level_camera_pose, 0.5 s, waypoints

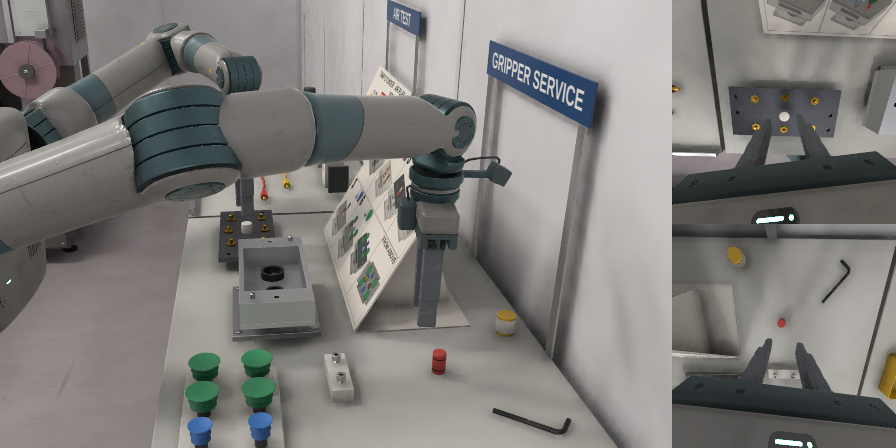R 128 472 846, -2 100 0, 0 0 -100, 44. L -178 497 1308, 0 100 0, 31 0 -95, 46. Base. Camera 584, 0 38 92, 100 -1 0
R532618462498600500500500400044 L455624577500600500531500405046 B500500500

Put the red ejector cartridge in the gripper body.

R539628465500600500500500400044
